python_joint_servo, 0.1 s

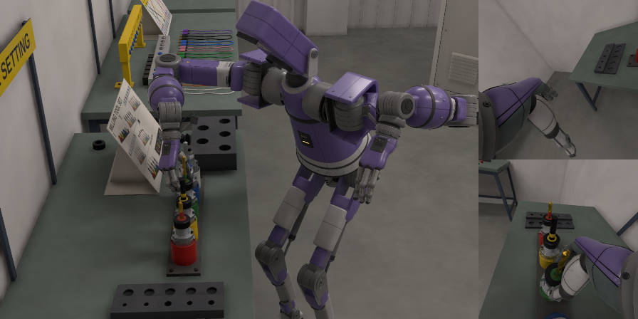R joints 125 64 -100 119 86 -53 47, 467 -145 156, -27 27 -92, 94 30 -18, 51, tips 14 13 124, 24 79 125, 6 79 125, -10 42 57. L joints 104 117 -47 128 98 -74 27, 335 429 322, 0 0 -100, -99 -17 0, 96, tips 15 12 123, 21 -106 124, 4 -106 125, -13 -107 122. Torso joints 386. Base. Camera 1569 1148 1217, -62 -60 -50, -69 73 -1
right.servo_j([2.182, 1.117, -1.739, 2.078, 1.494, -0.925, 0.822])
right.gripper.move(0.051)
right.move_thumb(0.014, 0.013, 0.124)
right.move_index(0.024, 0.079, 0.125)
right.move_middle(0.006, 0.079, 0.125)
right.move_ring(-0.010, 0.042, 0.057)
left.servo_j([1.807, 2.047, -0.825, 2.230, 1.703, -1.284, 0.465])
left.gripper.move(0.096)
left.move_thumb(0.015, 0.012, 0.123)
left.move_index(0.021, -0.106, 0.124)
left.move_middle(0.004, -0.106, 0.125)
left.move_ring(-0.013, -0.107, 0.122)
torso.move(0.386)
base.move(0.000, 0.000, 0.000)

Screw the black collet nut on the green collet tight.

right.servo_j([2.158, 1.041, -1.712, 1.892, 1.830, -0.978, 0.198])
right.gripper.move(0.054)
right.move_thumb(0.014, 0.011, 0.124)
right.move_index(0.024, 0.081, 0.125)
right.move_middle(0.006, 0.081, 0.125)
right.move_ring(-0.010, 0.042, 0.058)
left.servo_j([1.807, 2.046, -0.825, 2.229, 1.703, -1.284, 0.464])
